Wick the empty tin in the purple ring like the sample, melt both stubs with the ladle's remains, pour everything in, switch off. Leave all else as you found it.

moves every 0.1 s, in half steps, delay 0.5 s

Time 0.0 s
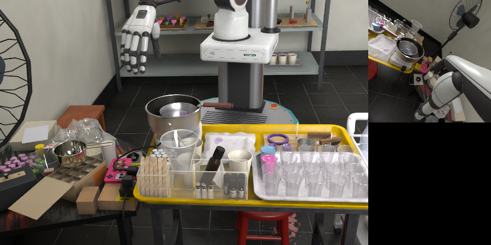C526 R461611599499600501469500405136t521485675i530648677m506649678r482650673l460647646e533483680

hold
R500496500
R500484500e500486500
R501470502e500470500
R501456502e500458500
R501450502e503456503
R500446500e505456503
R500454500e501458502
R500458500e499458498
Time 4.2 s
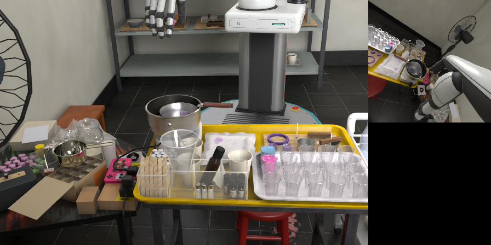C526 R487578589499600501469500405136t521484675i530648677m506649678r482650673l460647646e559450669

Rm503454443r503441426l509423439
Rr502480445l506460437
Rm501497490r501499479l501495459
Rm500499492r501500493l500502491
Rl501500497
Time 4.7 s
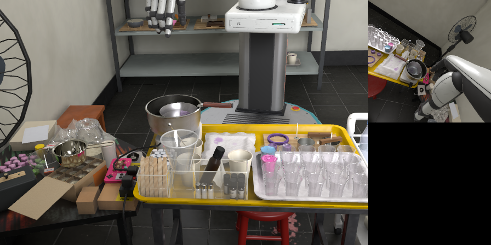C526 R487578589499600501469500405114t521485675i525648677m506591658r483596664l463614655e559450669

Rl501500497
Rl500500497
hold
Rl500501499
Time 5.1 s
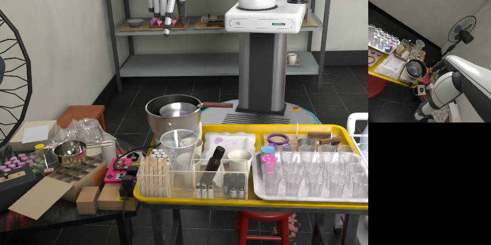C526 R487578589499600501469500405099t521484675i522648676m509562611r486557596l470555588e559450669

hold
R513506491500504500500t500505501i500487502
R534518476500508500500t500511501i500482502
R557530459500512500500t500512501i500483501
R570536450499516498500t500513500i500487500
R576538445499518498500t500512500i500487500
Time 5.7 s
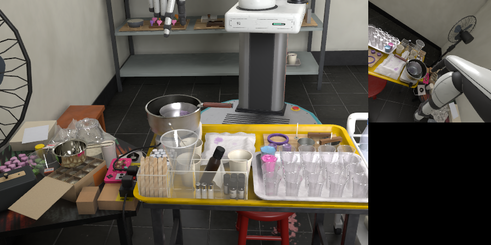C526 R487578589499600501469500405099t521484675i522648676m508562605r486557594l470555585e559450669

R579540445499518498500t500513500i500487500
R579540442498518501500t500513500i500487500
R578538443500518500500t500512500i500495500
R579536442500518500500t500511500i500495500
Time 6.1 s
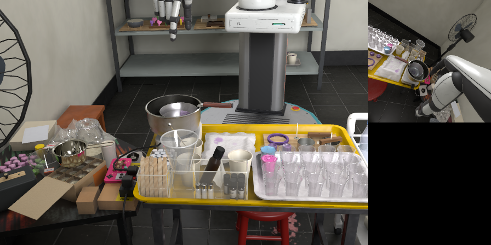C526 R493582584500600501464501407081t522494677i522631678m508562605r486557594l470556585e560450668

R579534442500520500500t500499500i500499500
R579534442500520500500t500507500i500489499m500500498r500501499l500500498
R577536442500518500500t500501500i500498500m500501500r499500500l501500500
R578538441499518498500t500505500m500500501
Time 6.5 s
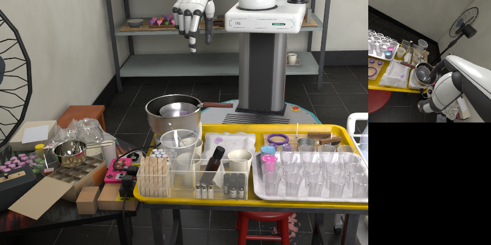C526 R509591571500600501451501413057t522510677i522615678m508562605r486557594l470556585e560451662

R578540443499518498500t500504500i500499500m500500501l500500501
R578540443498520501500t500503500i500501500
R575538443498520501500
R575538446497518500500
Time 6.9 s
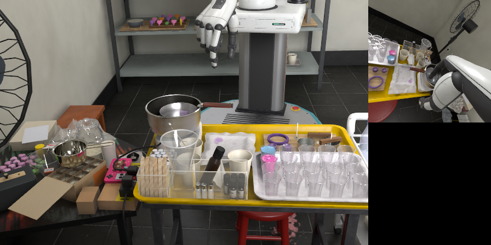C526 R526600559500600502439501421048t522517677i522610678m508562605r486557593l470556584e562454649

R576540445497516500500
R576542445497516500500
R572542446499516498500
R571546447499512498500
